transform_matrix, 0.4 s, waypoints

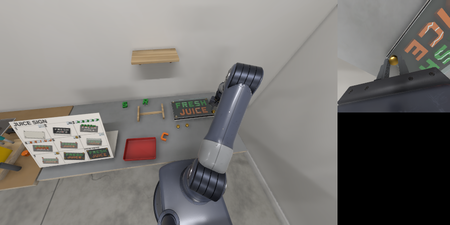R 514 -284 60, 0 0 -100, 61 80 0, 24. Base. Head -8 52. Camera 16 142 749, 61 -8 -79, -14 -99 0
matrix: -0.795 0.606 0.001 0.514 0.606 0.795 -0.004 -0.284 -0.003 -0.003 -1.000 0.060; gripper: 0.024
base: 0.000 0.000 0.000
head: -0.139 0.909

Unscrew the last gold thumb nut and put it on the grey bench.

matrix: -0.797 0.603 -0.002 0.513 0.603 0.797 -0.001 -0.284 0.001 -0.002 -1.000 0.068; gripper: 0.015
head: -0.138 0.909
